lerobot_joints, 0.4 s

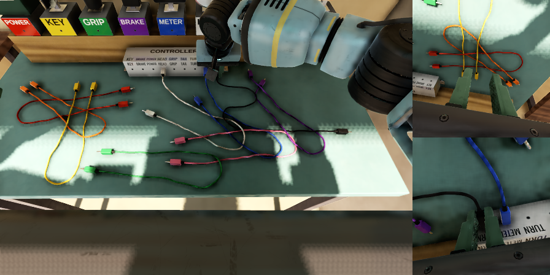R joints 115 7 -96 63 74 -73 59, 663 -30 39, 31 -1 -95, -1 100 -1, 11. L joints 117 84 -69 125 89 -91 40, 435 403 200, 31 -1 -95, 1 100 0, 27. Torso joints 374. Base. Head 0 60. Camera 192 0 459, 50 0 -87, 0 -100 0
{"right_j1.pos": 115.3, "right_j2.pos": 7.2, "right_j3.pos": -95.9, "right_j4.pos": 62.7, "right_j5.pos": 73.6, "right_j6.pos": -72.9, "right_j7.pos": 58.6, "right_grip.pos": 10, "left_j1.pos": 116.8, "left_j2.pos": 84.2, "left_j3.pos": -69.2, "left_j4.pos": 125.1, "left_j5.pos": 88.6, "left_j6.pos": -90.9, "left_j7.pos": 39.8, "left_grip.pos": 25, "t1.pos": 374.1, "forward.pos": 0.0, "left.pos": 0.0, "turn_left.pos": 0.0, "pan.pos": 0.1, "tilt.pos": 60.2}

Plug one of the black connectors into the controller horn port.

{"right_j1.pos": 114.8, "right_j2.pos": 6.1, "right_j3.pos": -95.9, "right_j4.pos": 59.7, "right_j5.pos": 72.7, "right_j6.pos": -71.5, "right_j7.pos": 57.0, "right_grip.pos": 0, "left_j1.pos": 116.7, "left_j2.pos": 83.9, "left_j3.pos": -69.3, "left_j4.pos": 124.6, "left_j5.pos": 88.5, "left_j6.pos": -90.9, "left_j7.pos": 39.6, "left_grip.pos": 25, "t1.pos": 374.0, "forward.pos": -0.1, "left.pos": 0.0, "turn_left.pos": 0.0, "pan.pos": 0.2, "tilt.pos": 60.2}
